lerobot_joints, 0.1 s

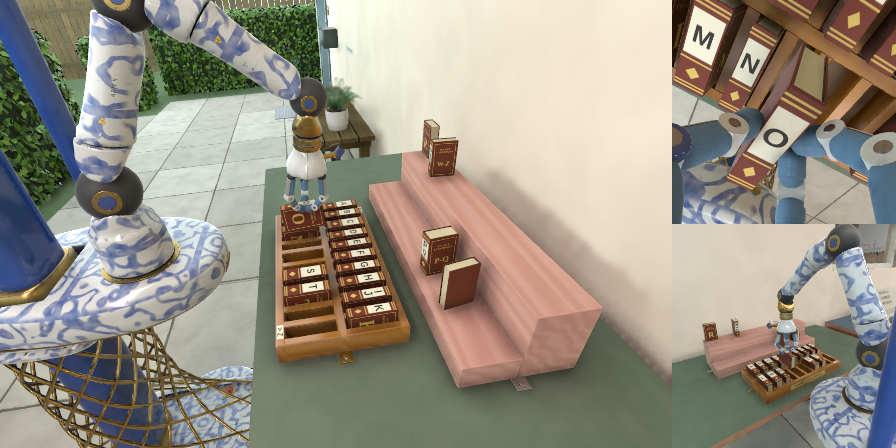R joints -15 18 -11 113 10 57 89, 431 62 1018, -13 8 -99, -1 -100 -8, 15, tips 0 -22 146, 6 10 142, -7 10 142. Torso joints 579. Base. Camera 430 -666 1430, 8 83 -55, 99 -14 -7
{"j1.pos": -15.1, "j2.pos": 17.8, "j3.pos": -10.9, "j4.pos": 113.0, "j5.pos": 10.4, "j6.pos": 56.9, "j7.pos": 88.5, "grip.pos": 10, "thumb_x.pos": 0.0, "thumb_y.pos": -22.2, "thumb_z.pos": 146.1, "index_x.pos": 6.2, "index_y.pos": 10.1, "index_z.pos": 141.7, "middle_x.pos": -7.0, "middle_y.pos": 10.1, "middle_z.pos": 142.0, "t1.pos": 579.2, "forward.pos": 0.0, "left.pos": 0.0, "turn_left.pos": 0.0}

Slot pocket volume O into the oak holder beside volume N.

{"j1.pos": -14.4, "j2.pos": 22.6, "j3.pos": -10.7, "j4.pos": 112.7, "j5.pos": 11.3, "j6.pos": 57.7, "j7.pos": 87.5, "grip.pos": 0, "thumb_x.pos": 0.0, "thumb_y.pos": -3.6, "thumb_z.pos": 137.8, "index_x.pos": -1.6, "index_y.pos": -0.8, "index_z.pos": 134.6, "middle_x.pos": 1.6, "middle_y.pos": -0.8, "middle_z.pos": 134.8, "t1.pos": 579.3, "forward.pos": 0.0, "left.pos": 0.0, "turn_left.pos": 0.0}
